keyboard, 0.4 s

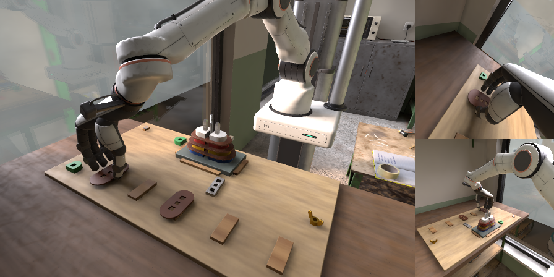R -237 339 488, -2 100 1, -86 -2 52, 49, tips 21 32 176, 30 102 178, 6 102 178, -18 102 173, -39 105 156. Base. Camera 380, 1 47 88, 100 -1 0

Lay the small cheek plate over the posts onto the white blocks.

> x10 thumb 0 5 0 index 0 -5 0 middle 0 -7 0 ring 0 -7 0 little 0 -5 -1
